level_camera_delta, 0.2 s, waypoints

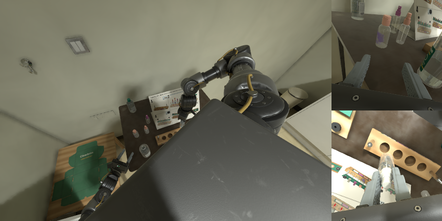R 119 660 389, -1 100 0, -47 0 -88, 21. L -271 814 213, 30 22 93, 95 0 -30, 58. Base. Head -44 54. Camera 864, 0 81 58, 100 0 0

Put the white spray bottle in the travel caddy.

R514501499500500500491 L500500500 B500500500 E501500
